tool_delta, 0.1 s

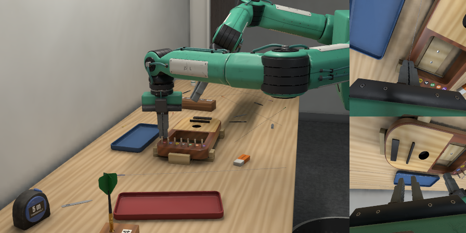R 58 338 1317, -49 87 -6, 12 0 -99, 16. L -41 406 1161, 1 100 0, 100 -1 -6, 1. Base. Camera 462, -1 29 96, 100 2 0

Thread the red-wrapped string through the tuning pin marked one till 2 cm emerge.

R500500500 L497500500500500500499 B500500500
